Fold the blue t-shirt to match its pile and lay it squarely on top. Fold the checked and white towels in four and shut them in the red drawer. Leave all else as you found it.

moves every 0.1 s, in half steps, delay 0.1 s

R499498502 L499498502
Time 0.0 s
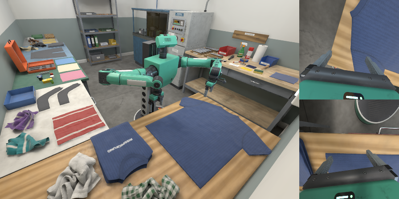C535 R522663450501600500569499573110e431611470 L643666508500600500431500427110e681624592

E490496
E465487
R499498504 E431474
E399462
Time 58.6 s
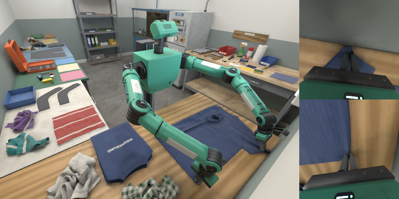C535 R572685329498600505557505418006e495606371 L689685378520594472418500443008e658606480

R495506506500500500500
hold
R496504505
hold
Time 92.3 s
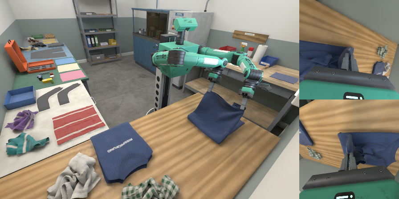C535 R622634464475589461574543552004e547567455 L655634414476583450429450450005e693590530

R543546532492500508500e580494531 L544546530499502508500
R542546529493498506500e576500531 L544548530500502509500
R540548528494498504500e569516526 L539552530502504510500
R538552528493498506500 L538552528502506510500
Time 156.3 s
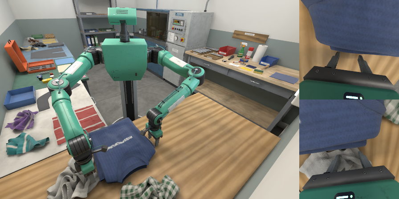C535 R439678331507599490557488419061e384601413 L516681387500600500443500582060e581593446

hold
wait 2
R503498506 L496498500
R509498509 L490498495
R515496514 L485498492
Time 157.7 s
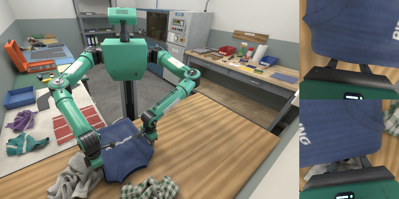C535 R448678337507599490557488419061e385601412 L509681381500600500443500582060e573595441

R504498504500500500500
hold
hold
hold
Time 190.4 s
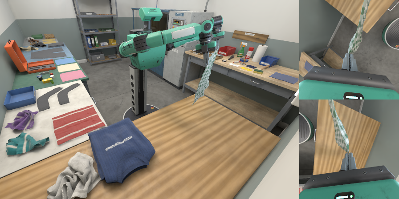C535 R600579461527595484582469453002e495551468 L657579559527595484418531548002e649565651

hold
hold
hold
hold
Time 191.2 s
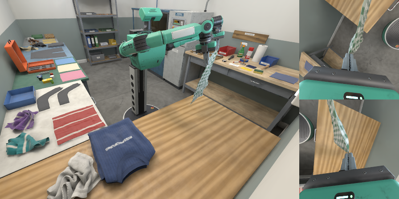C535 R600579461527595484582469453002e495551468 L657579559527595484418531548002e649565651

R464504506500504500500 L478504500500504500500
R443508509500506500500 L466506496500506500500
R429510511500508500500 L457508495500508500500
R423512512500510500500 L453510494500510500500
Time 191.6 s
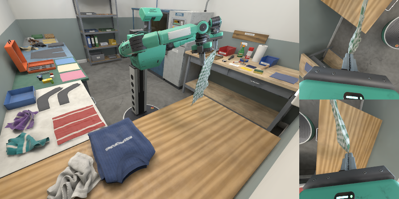C535 R592580462527595483581469450002e489552465 L653580558526595484419531550002e649565651

R422512514500510500500 L456512494500510500500
R424512515500510500500 L457512495500510500500
R424512515502510501500 L456512494500510500500
R424510515502510501500 L454510492500510500500
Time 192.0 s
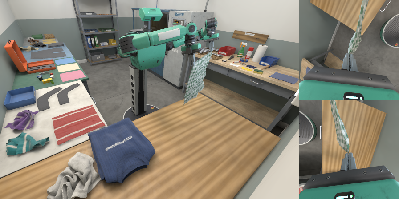C535 R577583465526595481577468444002e475552460 L644583557525595482423531556002e649565650

R424510515502508501500 L454512492500510500500
R424512515500508500500 L454512492500510500500
R424514515500510500500 L454512492500508500500e501490488
R424512515500510500500 L452512491500508500500
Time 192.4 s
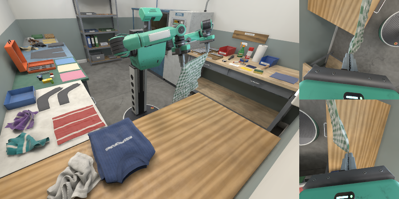C535 R562586468524595480573468439002e461554458 L635586555524595480427531561002e650565649

R424514515502510501500 L452512491500510500500
R425516516502510501500e438506498 L454516490502510501500
R426520515502510501500 L454520490502510501500
R428522513500510503500 L455522488502510501500
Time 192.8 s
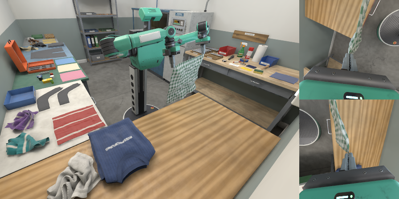C535 R547590471523595478568469434002e448555457 L626590553522595479431531566002e650563646

R428528513502510504500 L453526487502510501500
R428528513503510502500 L454526485502510501500
R426528515503510502500 L456528486502510504500
R428526516503510502500 L454526485502510504500
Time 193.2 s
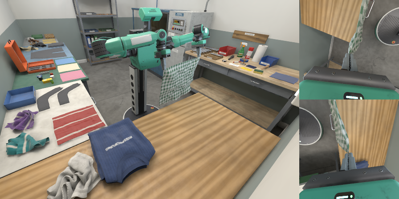C535 R532596473520596478564471429002e435559457 L617595549520596478436529571002e651562640

R430526517503510502500 L454528485502510501500e502490465
R429528514503510502500 L454528485502510501500e502488462
R430530512500510503500 L455530484502510501500e501492460
R441540508500510503500 L463540479502510501500
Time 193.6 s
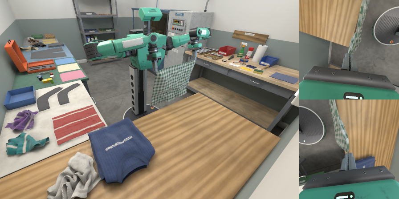C535 R518602476517596479559473424002e422563459 L608602546517596479441527576002e651560633

R460550499502508501500e462526510 L477550474502508501500
R488556482502504501500e484526501 L499556470
R513554468e506520495 L518554464
R531542456 L533544457
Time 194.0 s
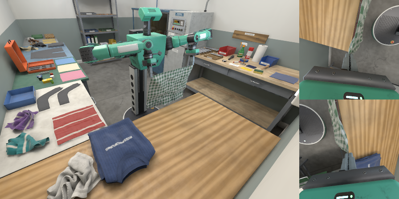C535 R511613474515597479556474421002e414568461 L605612540515597479444526579002e652561625

R538528449 L538530449
R541520445 L542520444
R540518443 L542516444
R540518443 L540516443e500506466
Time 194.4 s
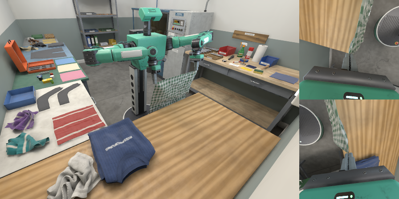C535 R520619463515597479556474421002e419571459 L613619529515597479444526579002e653565619

R540518443 L540518443e500506466
R539522444 L539522444e499510463
R538526446 L538528446e497512459
R538530446 L539530447e497514462
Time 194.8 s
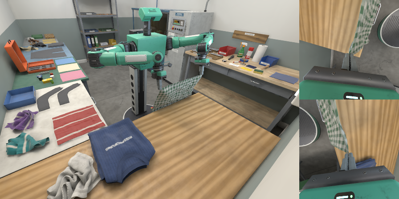C535 R528623450515597479556474421002e426573456 L621623516515597479444526579002e653567612

R538532446 L538530449e498516464
R538532446 L537530447e496516461
R537532447 L538532446e494516457
R537532447 L538532446e494520457
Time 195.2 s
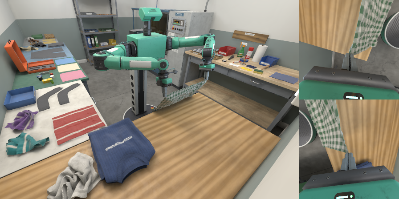C535 R536631439515597479556474421002e434576454 L630630505515597479444525579002e652570605

R537530447 L537530447e492518455
R537532447 L538530449498500499500e491518457
R537532447 L537532447497500498500e489520456
R537532447497500498500 L537532447e488520455
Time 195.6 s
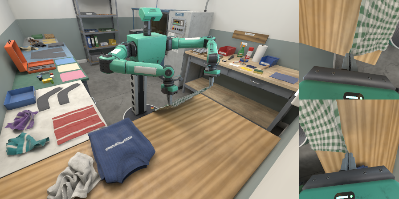C535 R545638427515597479556474421002e443579453 L638637493515597479444526579002e651573596

R538530446495500497500 L538532446497500498500
R538530446 L539530447495500497500
R537532447497500498500 L538530446
R538532449495500497500 L539530447497500498500
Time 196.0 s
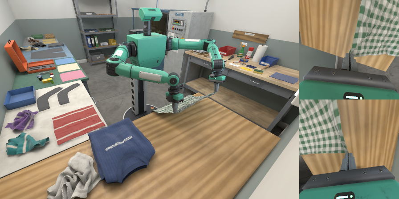C535 R553644415516596477556472422002e452584452 L646644482516596477444528578002e648578587

R535530449 L535530449497500498500
R530522457497500498500 L529524459495500497500
R521516470 L521518470e484516464
R509506487 L512506486e489508478
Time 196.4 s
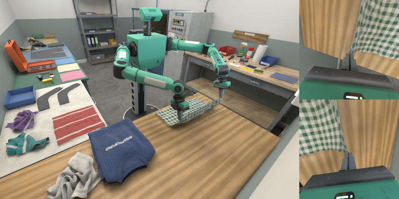C535 R560651405518595476555470422002e462588452 L653651472518595475445530578002e644583578

R502500497 Le493504485
L498498503
R499496502
hold
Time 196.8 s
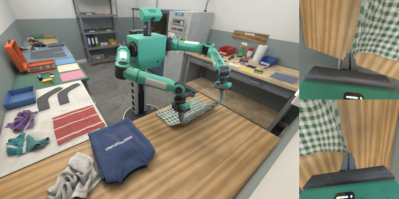C535 R561651404518595475555469422002e464589453 L654651470518595475445531578002e644584576

hold
L500498503
R500498503 L502498504
hold
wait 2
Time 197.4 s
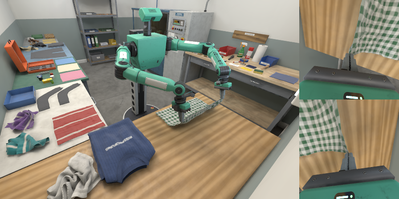C535 R561652404518595475555469422002e465589453 L655651470518595475445531578002e644584576

R492494511497500498500 L491492513498500499500
R485488521495500497500 L483488525495500497500
R474478533491500496500e462482495 L474480538495498494500
R470474543491498496500 L467476548493498493500
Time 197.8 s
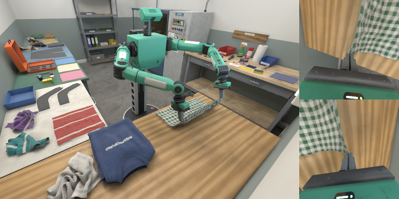C535 R560651406519595474555467423002e462588452 L653651472519595473445533577002e645583579

R465476546490498493500 L463476550490498493500
R464484548490500493500 L467484548490500493500e516488543
R463498550490504493500 L471498538492504494500e512494532
R465514551492506494500 L477514530492506494500
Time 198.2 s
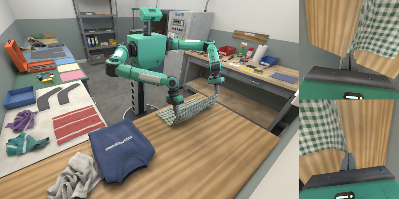C535 R553647415523591467554459426002e450585452 L646646482524591468446540574002e649579590

R464526548492508494500 L481528523491508496500
R465528546492510494500 L485528519491510496500
R465528546492510494500 L485528519492510494500
R466528549491508496500 L483528520492508494500
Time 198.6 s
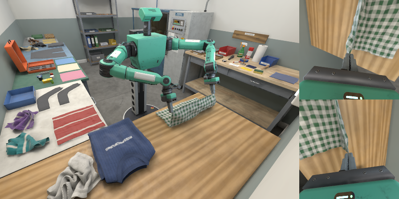C535 R546651425525588460548452426002e440586453 L642651487525588460452547574002e651581596

R466530549491508496500 L483530520492508494500
R467530548492508494500 L483530520492508494500
R466532545492508494500 L482530522492508494500
R467534543492506494500 L479534527491506496500
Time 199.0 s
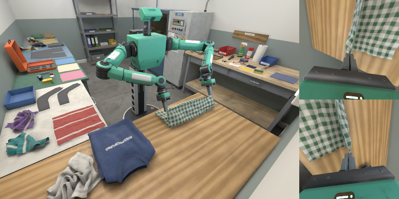C535 R539658435526584453541446427002e434591454 L639657491526585454459553574002e653585601

R471538541491502496500 L475538532491502496500
R475542536491498496500e488522504 L474544538492498494500e502528521
R475544532491498496500 L473544539492498494500e502530518
R477544530492498494500 L474544541491498496500e501534520
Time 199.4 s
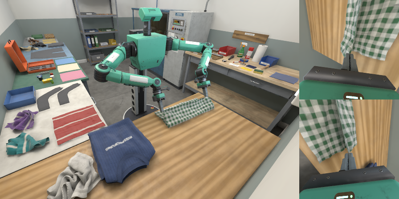C535 R534666443528580447538440429002e430596455 L634665497528581448462559571002e654591606

R478542531492498494500 L474544541491498496500e499538519
R478540531492498497500 L473542539492498494500e499536516
R480532525492498497500 L477532533493498495500
R485524519 L483524525495498497500
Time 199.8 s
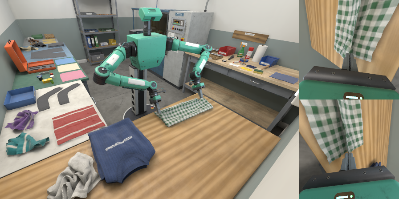C535 R529675449531576443537435434002e428602456 L629675505532576443463565567002e654598610

R490514510497498498500 L492512514
R498504503 L497504505
R499500502500500500500
hold
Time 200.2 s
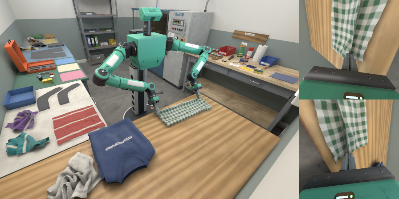C535 R527679451533574441537433436002e426604457 L627678508533574442464567565002e653601612

hold
R495498507 L495500507
R491500513 L492502511498500499500
R485504519498502499500 L487504518
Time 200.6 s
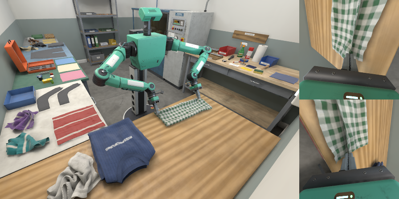C535 R527679452533574441537433436002e426604457 L626678508533574442464567565002e653601612

R481504523 L484506523497502500500
R480504525 L484506523
R483504527e521466488 L485506521
R491506528500500497500e569412470 L487504518498500499500
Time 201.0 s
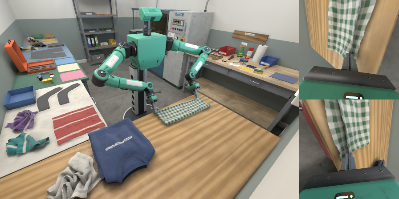C535 R523680457533574441536432436002e424606458 L623680512533574441464568564002e653603615

R493504520e604372466 L491506516e499506504
R488500506499502502500e593388479 L495504511e500500500
R488496499e553440493
R491498499e518478498
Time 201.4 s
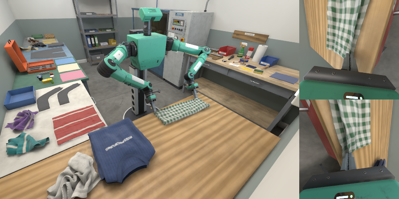C535 R522681459533573440535432436002e440586453 L622681515533573440464568564002e653604616

R494500501
hold
hold
hold
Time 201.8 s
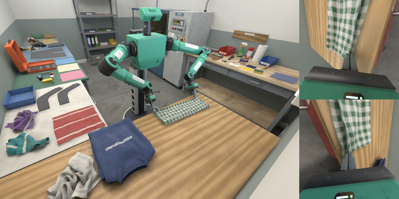C535 R521681459532573440535432436002e442583452 L622681515533573440464568564002e653604616

hold
hold
R497498500500500500510 L499498502500500500510
hold
hold
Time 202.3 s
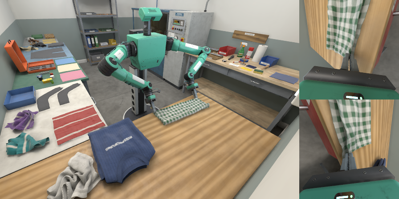C535 R521681459532573440535432436011e442583452 L622681515533573440464568564012e653604616

hold
L500498500
hold
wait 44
R499498502500500500510 L499496502500500500510
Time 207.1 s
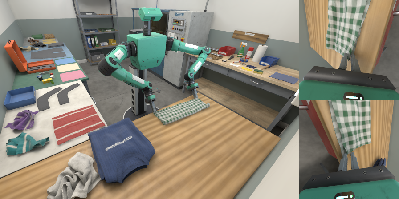C535 R521681459532573440535432436012e442583452 L622681515533573440464568564012e653603616

R499496502e490508500 L499494502
R498490506498500499503e484514501 L497490505500500500510
R494484513e477512501 L494484513
R489476519500500500500e475512504 L489476519
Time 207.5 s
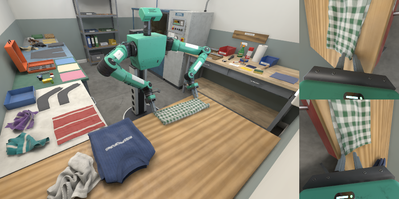C535 R521680460532573440535432436025e440584453 L622680515533573440464568564025e654603616

R487472522e465514505 L487470522
R483466527505500503506e457512506 L486466527506500502506
R481460531516498509500e446506511 L485460531514498508500
R479456534522498513504 L484456533522498513504
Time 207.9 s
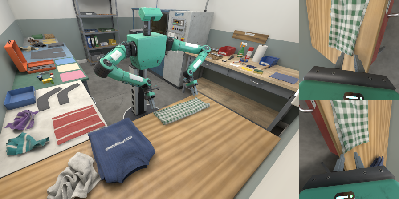C535 R518675464532574441536433435031e433587454 L620675519532574441464567565031e654600620

R480456535527496514500e464470509 L484454533529498515500e502474504
R480456535529496515503 L484454533530496516503e504458498
R479456537530496516500 L484456533529496518500e503450495
R480458532524498514500 L486456527524498514500
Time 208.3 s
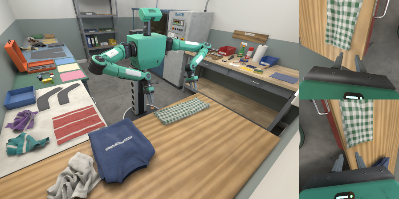C535 R514666471525587457543450425038e425582456 L616666526525587457457550575038e655593621

R483470527519498511500 L488468524519498511500
R491478516511498508500 L491478516513498506500
R497490508507498505500 L497490508
R498498503502500501503 L499498502502500501503
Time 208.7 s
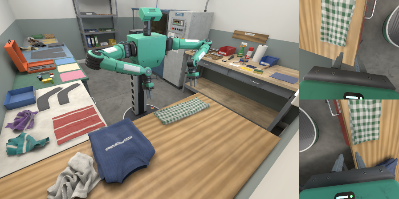C535 R511659476518593470548464420038e422575457 L614659531518594470452535580038e655586621

hold
hold
L498498503
hold
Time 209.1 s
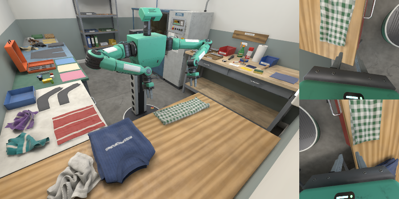C535 R511659476518594470549465420041e422575457 L614659530518594470452535580041e655585621

L499498502
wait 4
L497498500
hold
hold
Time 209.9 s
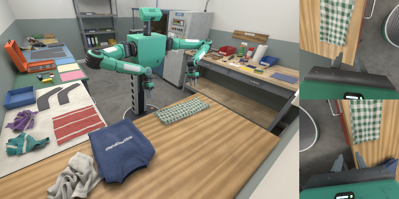C535 R511659476518594470549465420041e422575457 L614659531518594470452535580041e655585621

hold
L482506502497498498500
L463514501492498494500
L441526500487496491500
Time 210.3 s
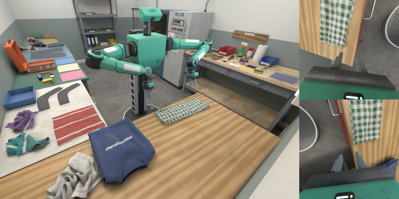C535 R511659476518594470549465420041e422575457 L612660531519593469451536580041e655586620

L427532500484494489500
L420536500482494487500
L420536500482494487500
L422538497482494487500e474562408
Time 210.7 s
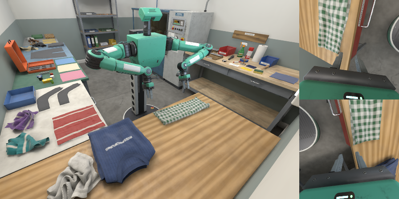C535 R511659476518594470549465420041e422575457 L597667530528587460452549573041e654594608

L422542492484496489500e463566403
L427546483485498490500e456570409
L433552478487500491500e451572420
L438556474487500491500e447570426
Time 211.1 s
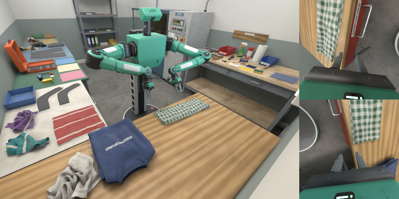C535 R511659476518594470549465420041e422575457 L582676527535580451454561565041e647608589

L439556472487500491500e443566431
L437556471486500492500e439566438
L437556471487500491500e437564444
L439556472487502491500e432562450
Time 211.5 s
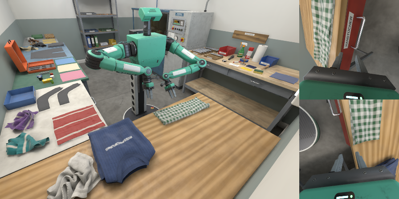C535 R511659476518594470549465420041e422575457 L569688521540572444458569559041e635622574

L441552473489502492500e433554456
L452544478490500493500
L464530485492500497500
L480516493496500499500
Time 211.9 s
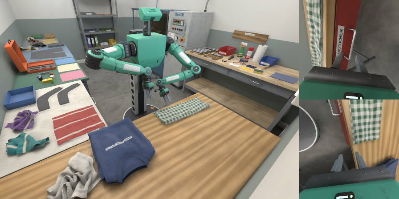C535 R511659476518594470549465420041e422575457 L558699515544565439463576554041e621634565

L494504501498500499500
hold
hold
hold
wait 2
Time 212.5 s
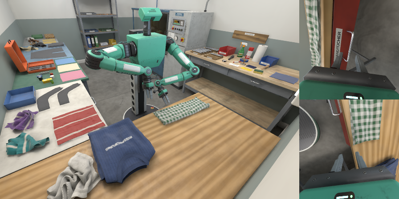C535 R511659476518594470549465420041e422575457 L556700515545564438463577553041e618636564

L503498502
hold
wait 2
L503506495500500500497
L508514489
